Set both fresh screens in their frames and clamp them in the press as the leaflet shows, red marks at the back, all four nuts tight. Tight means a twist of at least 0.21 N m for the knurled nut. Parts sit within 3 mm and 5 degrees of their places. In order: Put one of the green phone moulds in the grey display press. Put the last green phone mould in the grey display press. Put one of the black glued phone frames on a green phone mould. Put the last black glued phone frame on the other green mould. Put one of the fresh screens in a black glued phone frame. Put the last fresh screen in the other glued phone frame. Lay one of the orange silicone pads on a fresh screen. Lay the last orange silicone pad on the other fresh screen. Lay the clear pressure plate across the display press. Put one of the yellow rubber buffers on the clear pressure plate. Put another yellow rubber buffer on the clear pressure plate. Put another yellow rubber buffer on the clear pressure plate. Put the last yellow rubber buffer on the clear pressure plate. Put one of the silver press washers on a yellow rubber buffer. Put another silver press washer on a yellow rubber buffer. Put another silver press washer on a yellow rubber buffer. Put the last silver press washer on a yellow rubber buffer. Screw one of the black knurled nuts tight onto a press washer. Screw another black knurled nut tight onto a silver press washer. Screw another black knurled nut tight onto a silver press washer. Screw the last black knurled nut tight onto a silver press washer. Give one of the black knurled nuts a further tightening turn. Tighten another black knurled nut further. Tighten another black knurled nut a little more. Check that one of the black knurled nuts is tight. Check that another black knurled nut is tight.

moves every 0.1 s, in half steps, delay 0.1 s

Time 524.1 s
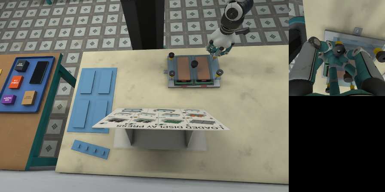C566 R574664385500600501428501431016t500483643i503512632m488509633r486492634l493482640e525524430

Ri492493499
R502498492t500493504i518491515m522505513r502520512l488510507
Rt500493503i518492514m521503512r503519510l488508506
Rt500499501i509495508m511502507r501508505l497503502
R504506491t500504498i500501499m501498499r504496496l505499497
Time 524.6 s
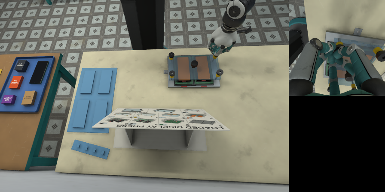C566 R573663385500600500427500432019t500480646i502499637m494514640r485506645l485491645e525523430

R504508495i497504496m495496495r502489492l509494496
R503504496i498504496m496497496r503491493l506496496
R501500497t500503498m498497497l504498497
R501490497500496500500t500502498i501500499m500498498r503497496l503499497
R501480497500494500500t500500498i503499500m501500498r503499496l502498497
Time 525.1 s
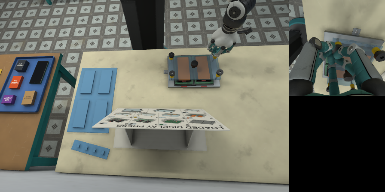C566 R574663384500600501428500431020t500481645i499502633m491514637r483500640l488486643e525523430

R499472498499486498500t500495499i514495506m509507503r498509501l494500500
R498472501499476498500t500491501i521492510m516510508r495517505l489499503
R496482502500458500500t500492502i521492511m518511509r497520508l487502504
R497494504500440500500t500494502i516493508m515507507r499516506l489504503
R499498503500430500500i510496505m512503504r501511504l493504502
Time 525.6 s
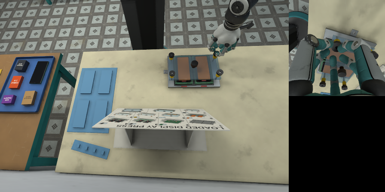C566 R574658384500600501448501415035t500472645i520494643m507523643r481516644l477487645e523520431

R498498501500434500500i506497502m508500502l495503501
R496498502500460500500m505500501
Ri502499500r500502500
Rm502501500
Rr500501500
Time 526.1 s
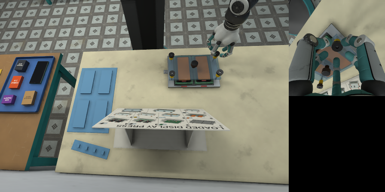C566 R574658384500600501483501401044t500470646i528491646m517525646r482524646l471490646e523520431

R498496501m501500500
R489488497500502500500
R476480493500506500500
R456478485500510500500
R439480476500514500500
R426484467498518501500
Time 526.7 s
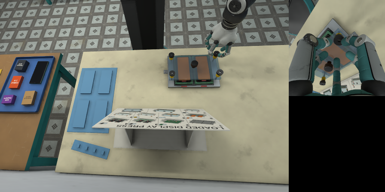C566 R567654381500600501477501403045t500470646i528491646m518525646r482524646l471490646e518517431

R415490464498520501500
R410494462500522500500
R410496462500522500500
R410500462500522500500
R410504462498522501500
